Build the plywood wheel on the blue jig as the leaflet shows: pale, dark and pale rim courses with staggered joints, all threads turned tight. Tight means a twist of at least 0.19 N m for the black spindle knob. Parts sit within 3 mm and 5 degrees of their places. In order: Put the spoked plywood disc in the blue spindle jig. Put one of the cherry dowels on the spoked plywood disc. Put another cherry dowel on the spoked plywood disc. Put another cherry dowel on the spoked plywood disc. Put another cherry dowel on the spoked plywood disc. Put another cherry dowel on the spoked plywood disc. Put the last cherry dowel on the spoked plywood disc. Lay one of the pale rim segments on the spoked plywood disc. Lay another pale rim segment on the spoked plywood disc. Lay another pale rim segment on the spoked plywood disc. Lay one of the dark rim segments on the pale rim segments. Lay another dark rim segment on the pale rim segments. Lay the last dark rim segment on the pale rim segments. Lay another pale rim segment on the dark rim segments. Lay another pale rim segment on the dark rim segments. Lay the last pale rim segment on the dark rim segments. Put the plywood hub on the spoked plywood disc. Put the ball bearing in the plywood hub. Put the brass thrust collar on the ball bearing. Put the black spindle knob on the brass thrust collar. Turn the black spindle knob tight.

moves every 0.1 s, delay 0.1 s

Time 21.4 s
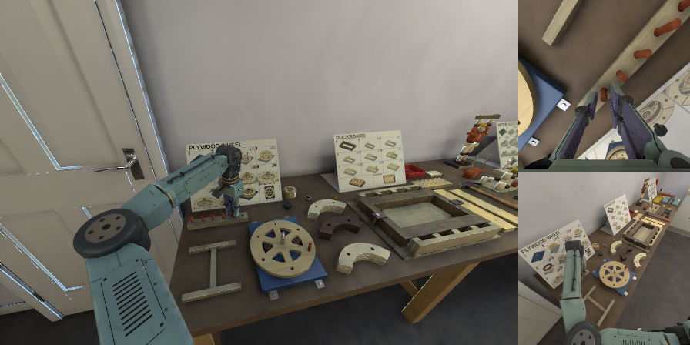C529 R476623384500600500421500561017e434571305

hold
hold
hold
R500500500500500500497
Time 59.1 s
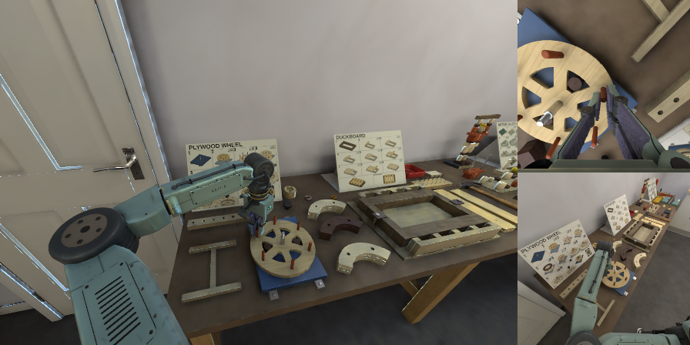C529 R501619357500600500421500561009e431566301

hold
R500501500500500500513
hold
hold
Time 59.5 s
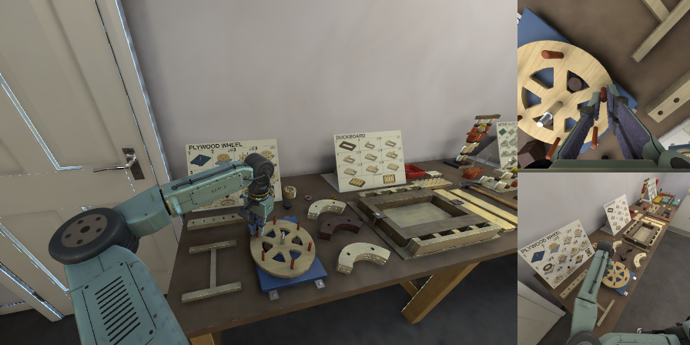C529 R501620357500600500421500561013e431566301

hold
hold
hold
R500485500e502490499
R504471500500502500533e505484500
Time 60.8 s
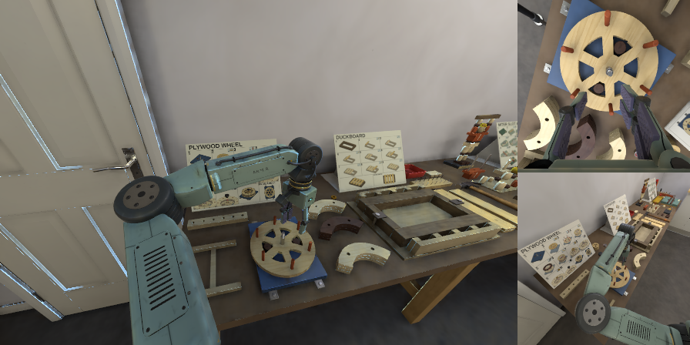C529 R534607351499600500440500580055e452557316

R556501491500516500500e545500521
R556500491500515500500e547500518
R555500491500514499500e547501515
R554501491500513499500e547501512
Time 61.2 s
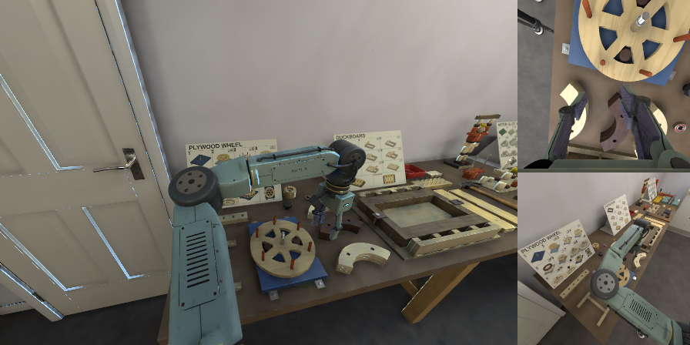C529 R561607346499600499463500593055e477557326

R554505491501512499500e548504510
R548511491501509499500e542506507
R531516494500506499500
R513517498500503499500
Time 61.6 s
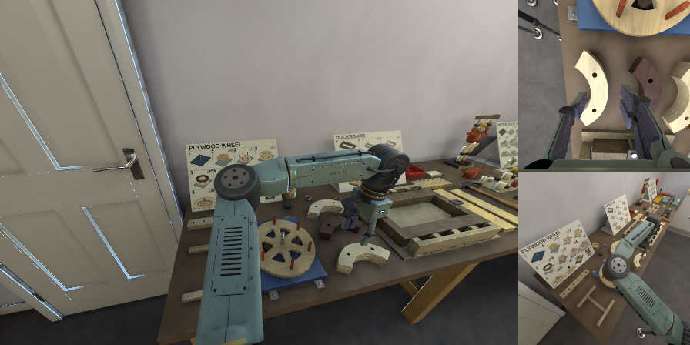C529 R581609343499600500477500597055e492559329

R503513500
hold
hold
hold
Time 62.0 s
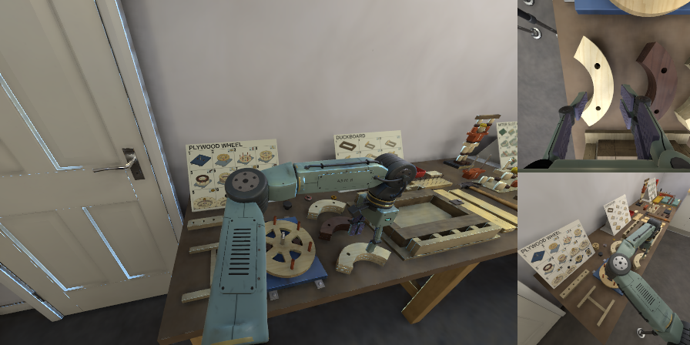C529 R584614342500600500480500598055e495562330

hold
R499512500
R499524500
R499525500e498509502
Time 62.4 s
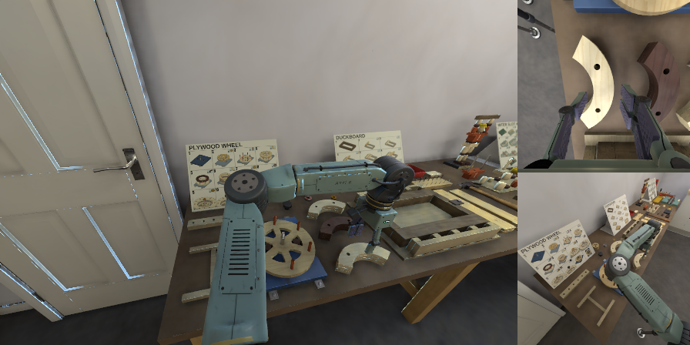C529 R584617342500600500480500598055e495563331

R499519500
R500509500
hold
hold
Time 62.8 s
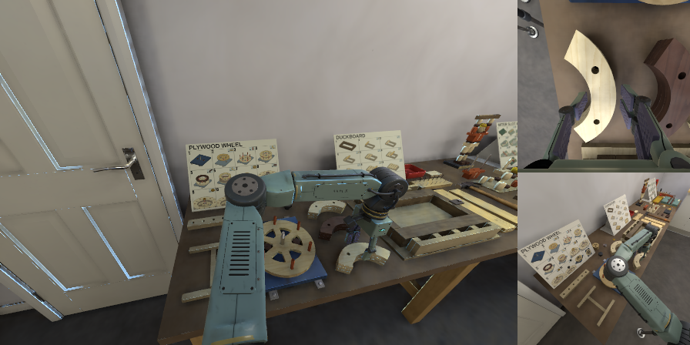C529 R584624342500600500479500598055e494566331

R500500500500500500475
hold
hold
hold
hold
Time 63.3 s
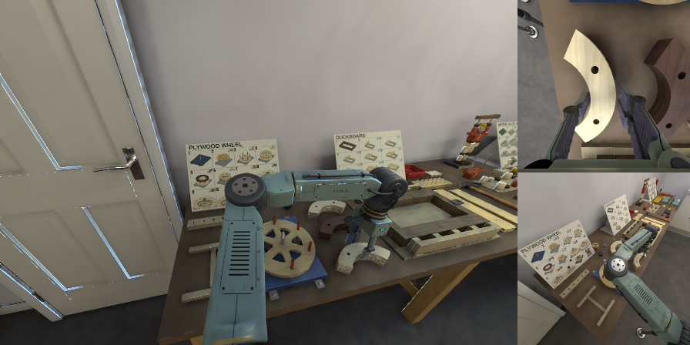C529 R584624342500600500479500598042e494566331

hold
hold
hold
hold
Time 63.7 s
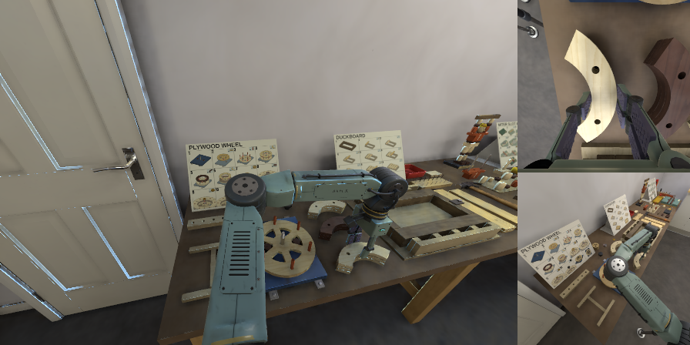C529 R584624342500600500479500598040e494566331

hold
R498484500500508500500
R494468501500518500500
R483461504500530500500e488486496
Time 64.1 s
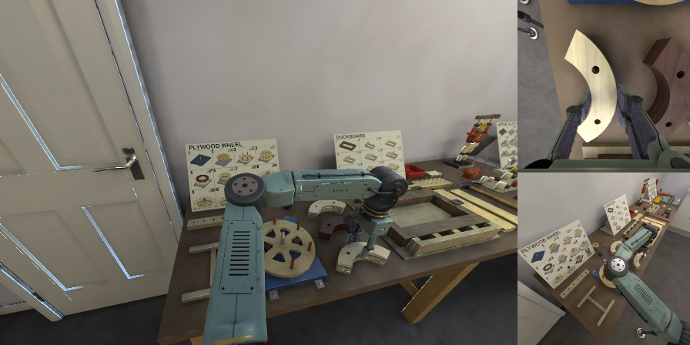C529 R584621342500600500484500599040e494565331

R472464508500539500500e478489495
R463475510500545500500e470498496
R459488511500546501500e467508497
R456496512500546501500e464509495
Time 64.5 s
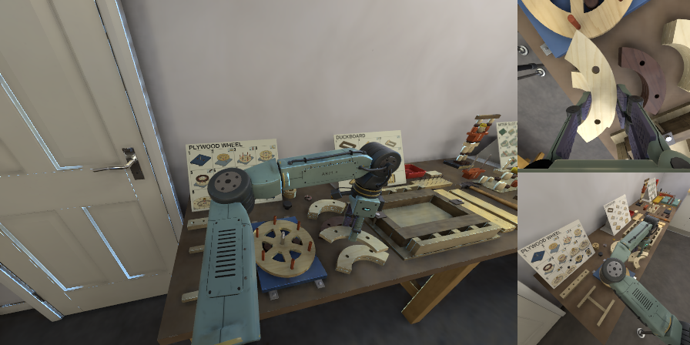C529 R573607345501600500538500593040e485562329

R455500512500546501500e461500490
R455503512500543500500e462500488
R455506512500540500500e463506488
R467510508500529501500e473505490
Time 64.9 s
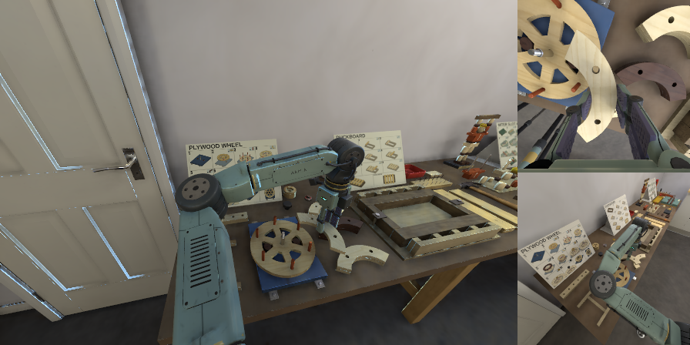C529 R553606351500600500588499548040e468564326

R482513504500517501500e486497493
R493509502500508501500e494495496
Re498496498
hold
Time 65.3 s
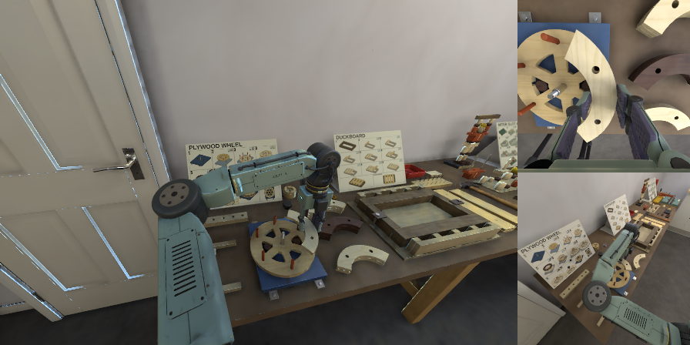C529 R544611353500600500598500520040e460564322

R500500500
hold
R500502500
R501504500
R501506500
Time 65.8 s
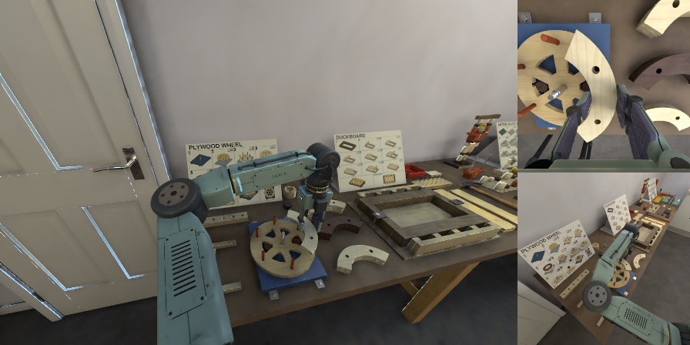C529 R543611353500600500598500520040e460564322

R500506500
R500504500
hold
hold
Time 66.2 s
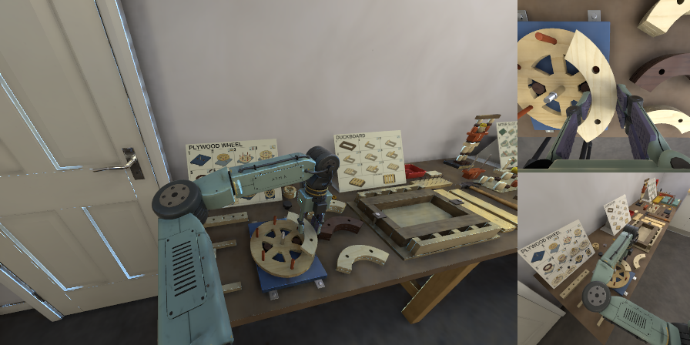C529 R544613353500600500598500520040e460565322

hold
R500511500
R500521499499500500500
R500523500
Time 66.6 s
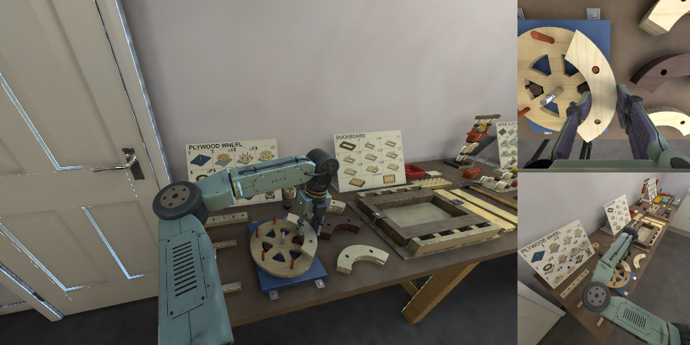C529 R544617353500600500598500520040e459566323

R500517500
R500509500
hold
hold
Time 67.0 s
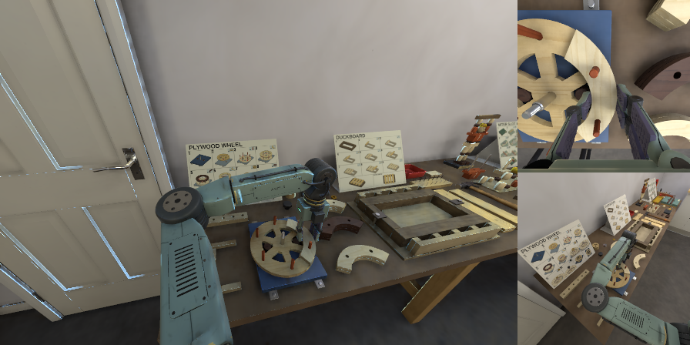C529 R544622353500600499598500520040e459570323

R500501500500500500515
hold
hold
hold
